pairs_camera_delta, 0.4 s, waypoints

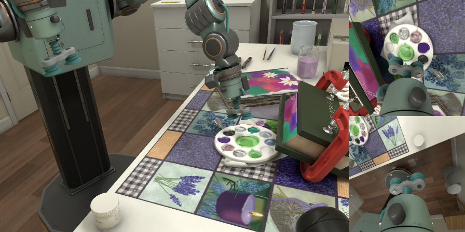R -201 -89 540, 21 84 50, -50 53 -68, 40. L 166 5 755, 29 93 23, -60 -1 80, 40. Camera 1206, -8 -87 -48

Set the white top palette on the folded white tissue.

R: position x=+0 y=+0 z=+0 | L: position x=-17 y=-23 z=+7 rotation rx=+0.2 ry=-0.2 rz=+0.1
